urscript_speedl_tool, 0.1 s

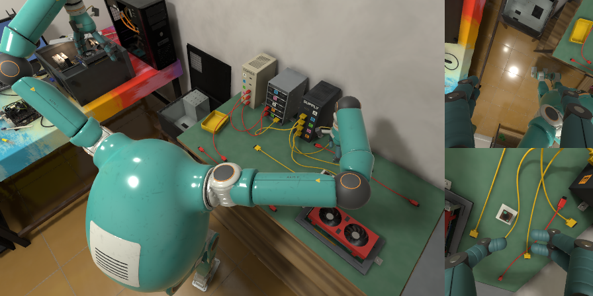R 398 801 590, 12 99 -2, 19 0 98, 34, tips 0 -26 129, 12 25 130, -12 25 130. L -483 502 853, 0 100 0, 91 0 -41, 126, tips 0 75 145, 12 -74 147, -12 -74 147. Base. Camera 1722, -3 79 62, 100 4 0

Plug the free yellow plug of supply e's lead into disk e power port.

speedl(in_tool([-0.166, -0.075, 0.148, 0.13, 0.01, 1.09]), a=5) # right
rq_move(185) # right
set_thumb([0.000, 0.000, 0.000]) # right
set_index([0.000, 0.000, 0.000]) # right
set_middle([0.000, 0.000, 0.000]) # right
speedl(in_tool([0.000, 0.000, 0.000, 0.00, 0.00, 0.00]), a=5) # left
rq_move(0) # left
set_thumb([0.000, 0.000, 0.000]) # left
set_index([0.000, 0.000, 0.000]) # left
set_middle([0.000, 0.000, 0.000]) # left
set_base([0.000, 0.000, 0.00])
